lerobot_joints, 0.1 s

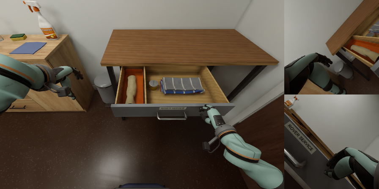R joints -1 52 -12 137 -3 -51 76, 474 -276 82, 63 4 -78, 77 4 63, 7, tips 13 29 104, 18 48 105, 3 49 105. L joints 52 62 -10 138 95 -128 102, 489 236 241, 18 0 -98, -98 0 -18, 72, tips 13 3 105, 18 -82 105, 3 -81 105. Torso joints 148. Base. Head 0 36. Camera 212 0 531, 64 0 -77, 0 -100 0
{"right_j1.pos": -1.0, "right_j2.pos": 51.8, "right_j3.pos": -11.8, "right_j4.pos": 136.8, "right_j5.pos": -2.7, "right_j6.pos": -51.2, "right_j7.pos": 75.5, "right_grip.pos": 9, "right_thumb_x.pos": 12.9, "right_thumb_y.pos": 28.9, "right_thumb_z.pos": 104.3, "right_index_x.pos": 18.0, "right_index_y.pos": 48.1, "right_index_z.pos": 105.1, "right_middle_x.pos": 3.4, "right_middle_y.pos": 49.4, "right_middle_z.pos": 105.1, "left_j1.pos": 51.5, "left_j2.pos": 62.2, "left_j3.pos": -9.8, "left_j4.pos": 137.5, "left_j5.pos": 95.0, "left_j6.pos": -128.4, "left_j7.pos": 102.0, "left_grip.pos": 90, "left_thumb_x.pos": 12.7, "left_thumb_y.pos": 3.2, "left_thumb_z.pos": 104.5, "left_index_x.pos": 17.8, "left_index_y.pos": -81.9, "left_index_z.pos": 105.2, "left_middle_x.pos": 3.0, "left_middle_y.pos": -81.4, "left_middle_z.pos": 105.2, "t1.pos": 147.8, "forward.pos": 0.0, "left.pos": 0.0, "turn_left.pos": 0.0, "pan.pos": 0.0, "tilt.pos": 35.6}

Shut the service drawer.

{"right_j1.pos": -2.8, "right_j2.pos": 45.6, "right_j3.pos": -12.4, "right_j4.pos": 132.8, "right_j5.pos": -15.1, "right_j6.pos": -43.6, "right_j7.pos": 75.8, "right_grip.pos": 4, "right_thumb_x.pos": 12.9, "right_thumb_y.pos": 33.5, "right_thumb_z.pos": 103.4, "right_index_x.pos": 18.0, "right_index_y.pos": 46.5, "right_index_z.pos": 104.9, "right_middle_x.pos": 3.4, "right_middle_y.pos": 48.8, "right_middle_z.pos": 105.1, "left_j1.pos": 51.5, "left_j2.pos": 62.2, "left_j3.pos": -9.8, "left_j4.pos": 137.5, "left_j5.pos": 95.0, "left_j6.pos": -128.4, "left_j7.pos": 102.0, "left_grip.pos": 90, "left_thumb_x.pos": 12.7, "left_thumb_y.pos": 3.2, "left_thumb_z.pos": 104.5, "left_index_x.pos": 17.7, "left_index_y.pos": -82.5, "left_index_z.pos": 105.1, "left_middle_x.pos": 3.0, "left_middle_y.pos": -81.6, "left_middle_z.pos": 105.3, "t1.pos": 147.8, "forward.pos": -0.2, "left.pos": -0.1, "turn_left.pos": 0.0, "pan.pos": 0.0, "tilt.pos": 35.6}
